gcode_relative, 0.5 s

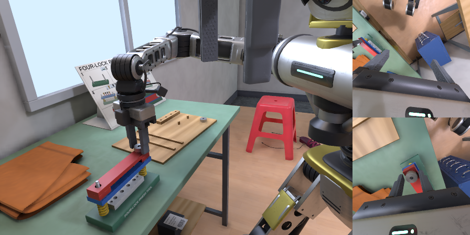R 467 -159 116, 0 -1 -100, -58 81 0, 39. L 361 180 382, 0 0 -100, 0 100 0, 110. Base. Camera 462 421 424, -16 -91 -38, -98 20 -7

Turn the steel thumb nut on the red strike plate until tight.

T1 G91 G1 X-0.2 Y-0.1 Z0.3 A0.0 B0.0 C1.3 S0.0
